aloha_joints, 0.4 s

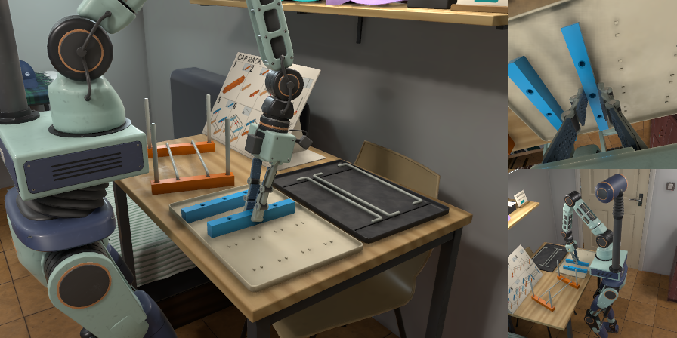R joints 13 42 -8 124 2 29 -18, 321 -127 38, -26 1 -97, -4 -100 0, 21. Torso joints 397. Base. Camera -189 -873 498, 52 77 -37, 83 -56 0
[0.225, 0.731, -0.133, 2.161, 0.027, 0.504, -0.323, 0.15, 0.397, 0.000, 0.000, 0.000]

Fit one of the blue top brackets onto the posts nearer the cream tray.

[0.220, 0.686, -0.139, 2.172, 0.022, 0.537, -0.322, 0.00, 0.397, 0.000, 0.000, 0.000]
